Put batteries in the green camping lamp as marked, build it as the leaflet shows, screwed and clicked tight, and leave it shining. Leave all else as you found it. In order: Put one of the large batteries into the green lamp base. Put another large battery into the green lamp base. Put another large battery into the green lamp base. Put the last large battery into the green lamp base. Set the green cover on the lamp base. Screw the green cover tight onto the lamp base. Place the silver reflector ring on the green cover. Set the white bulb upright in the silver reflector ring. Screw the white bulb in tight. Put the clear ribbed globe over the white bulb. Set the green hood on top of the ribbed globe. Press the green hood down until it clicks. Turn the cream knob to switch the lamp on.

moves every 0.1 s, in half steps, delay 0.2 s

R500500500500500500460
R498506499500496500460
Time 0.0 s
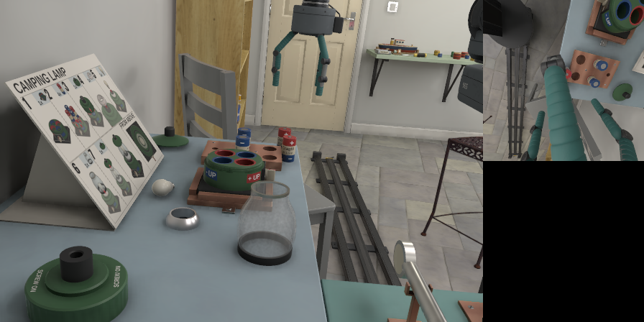C520 R544554539498600499440498420128e582454502

R496514500500488500460
R494524499500480500460
R492532498501472498460
R492536498501468498460
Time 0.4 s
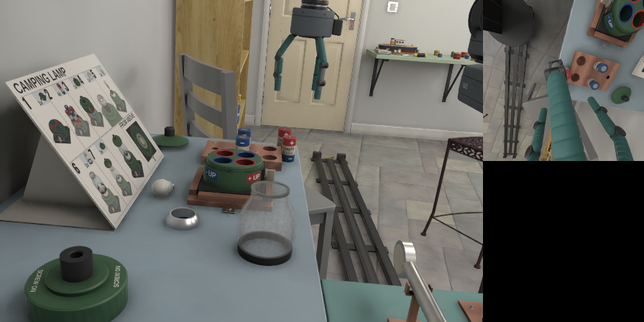C520 R543558539498600499449498414101e581456503

R490536497500468500460
R489538499502468501461
R490538497503466499500
R490536497501466498500
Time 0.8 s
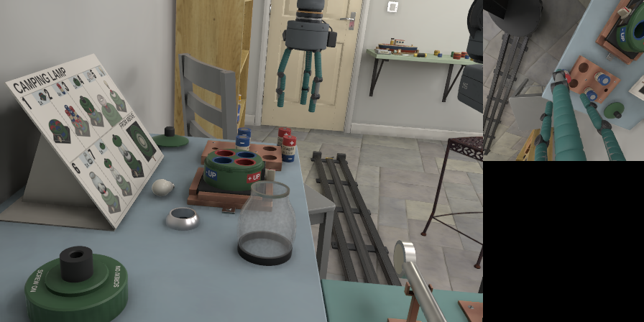C520 R541566538499600500472499404064e577460505

R490536497500468500500
R490536497500470500500
R492530498500474500500
R494522499502480501500
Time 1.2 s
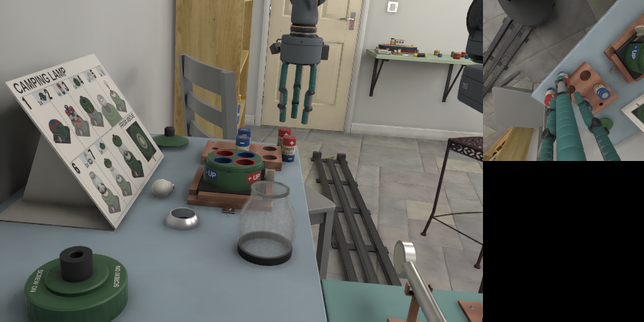C520 R539573538500600499493499400048e574465506

R497514501502488501500
R500508500500494500500
hold
hold
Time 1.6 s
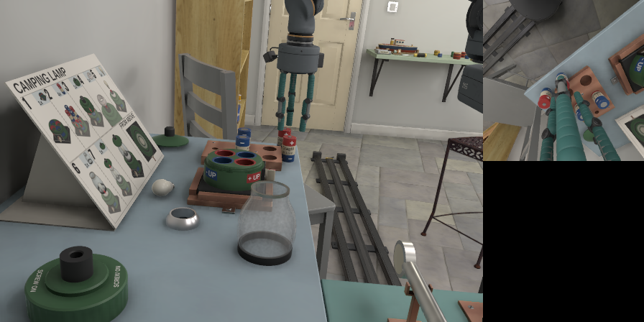C520 R538577538500600500504500400048e572467507

R500502500
R500512500
R497524501
R497530501
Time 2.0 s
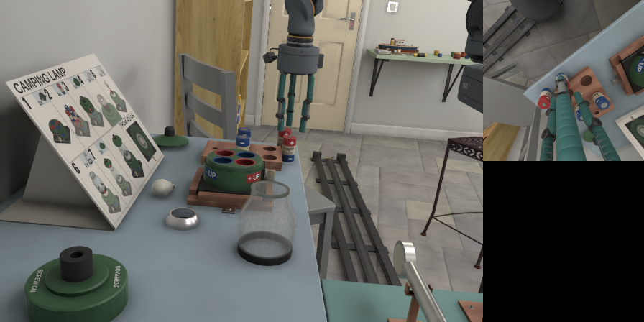C520 R538579538500600500504500400048e572468507

R499530502
R500522500
R500514500500498500477
R500508500
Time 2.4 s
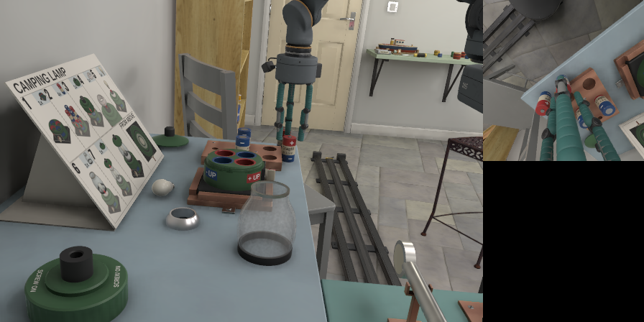C520 R537584538500600500504500400048e570472509

hold
hold
hold
hold
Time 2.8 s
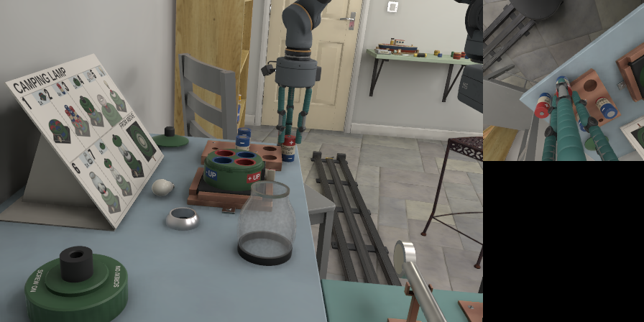C520 R537585538500600500505500400034e570472509

hold
R500482500
R500462500
R500436500
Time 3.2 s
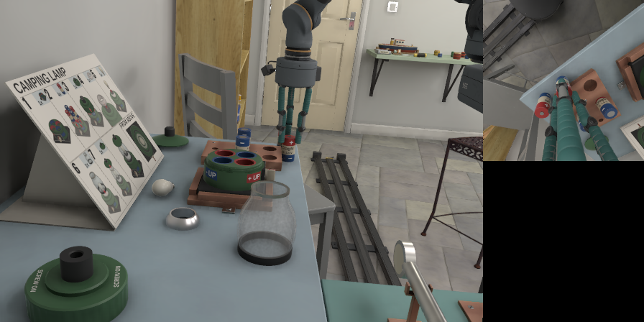C520 R537584538500600500505500400034e570471509

R500414500
R500400500500500500500
R501396498
R497398494
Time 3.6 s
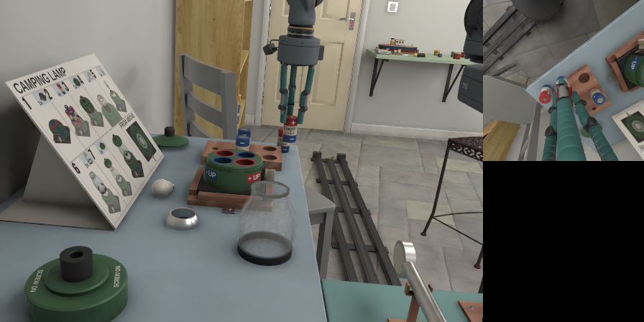C520 R537563538499600500505500400034e574460505

R492402485
R482420461e511474463
R470442437
R461468416
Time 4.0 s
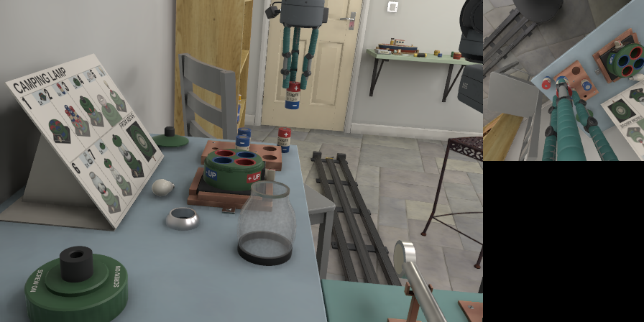C520 R535546534499600500505500400034e578451498

R456488407
R456500404
R456502404
R456508404
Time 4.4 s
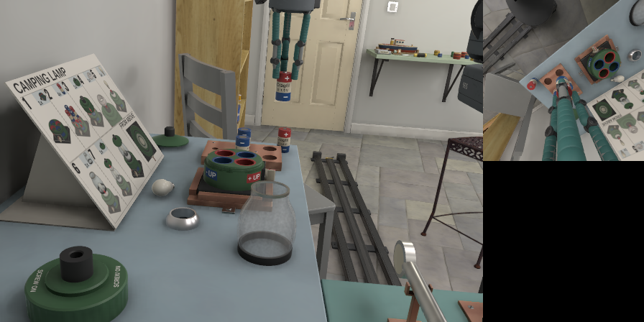C520 R527541514500600500505500400034e576450487

R456516407
R458530412
R459542415
R462556421
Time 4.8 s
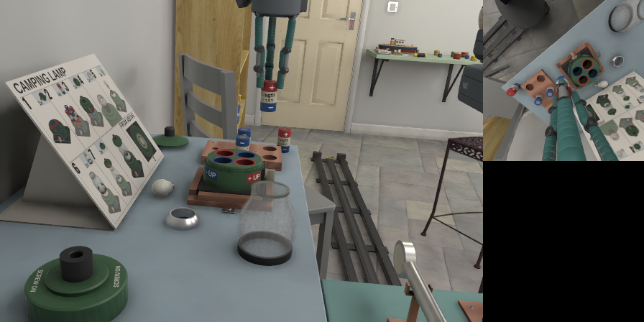C520 R517545494501600500505500400034e570454477

R468564429
R474558443
R481548458
R490534481
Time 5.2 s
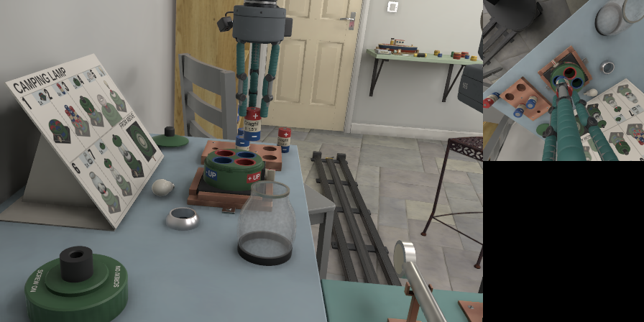C520 R510558478501600500505500400034e563462470

R498522495
R500510500
R500506500
hold
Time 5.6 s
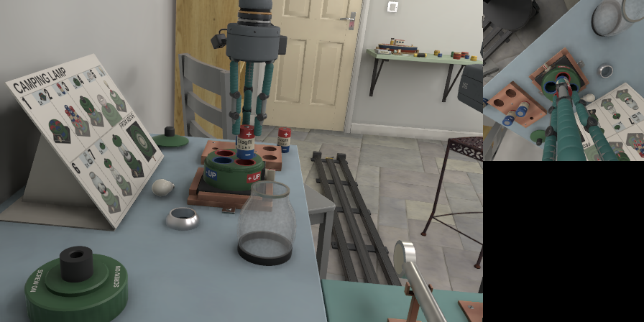C520 R509564475500600500505500400034e562466468

hold
hold
R502504496
R501510494
R501522494
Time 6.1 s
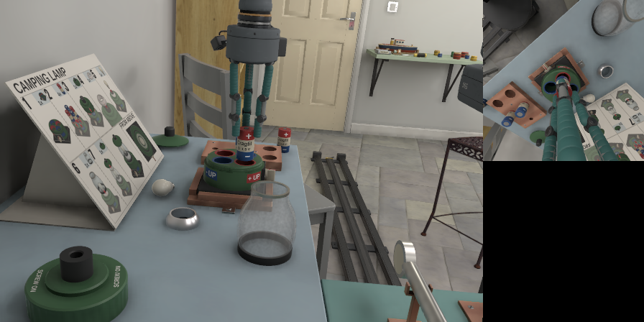C520 R508564475500600500505500400034e562466468

R501530498
R500538500
R500542500
R500540500
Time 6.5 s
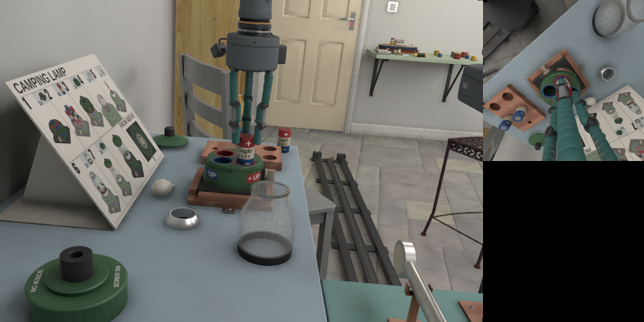C520 R509571474500600500505500400034e560469468

R500530500
R500516500
hold
hold
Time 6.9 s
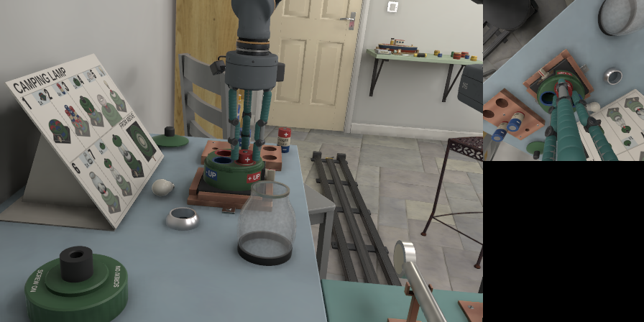C520 R509577474500600500505500400034e559473468

R500500500500500500510
R500500500500500500507
hold
hold
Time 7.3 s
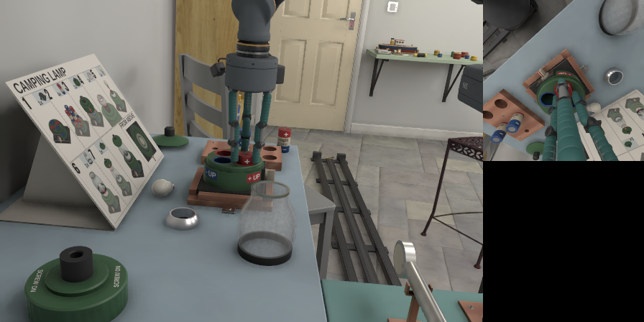C520 R509577474500600500505500400037e559473468

R500498500
R500484500
R501468503500500500508
R501466512500494500500
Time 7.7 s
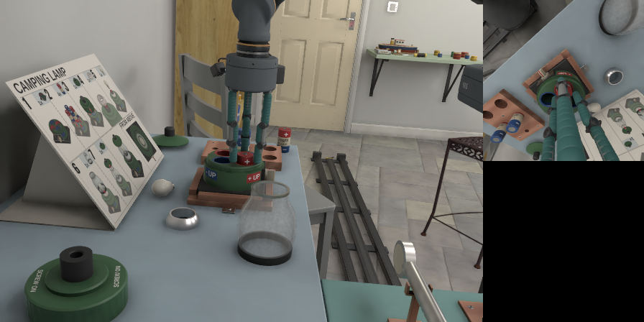C520 R509576474500600500505500400041e559472468

R500474525500484500500
R498486542500474500500
R497496557501468498500
R497500562501466498500e495504536
